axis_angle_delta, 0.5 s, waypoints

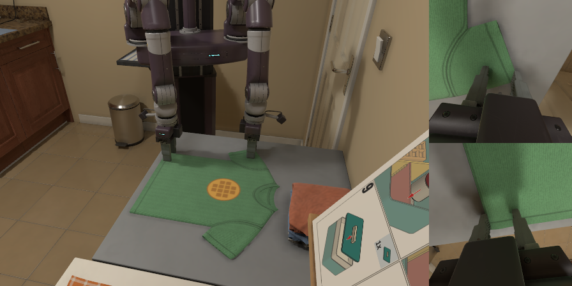R 410 -123 815, 0 0 -100, 93 -36 0, 40. L 435 161 815, -1 0 -100, -93 36 1, 40. Base. Camera 1300 -109 1424, -83 13 -54, 15 99 1

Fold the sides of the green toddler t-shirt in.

right position: 0.1 0.0 -0.3; gripper: 3.6
left position: 0.0 0.0 -0.2; gripper: 3.5
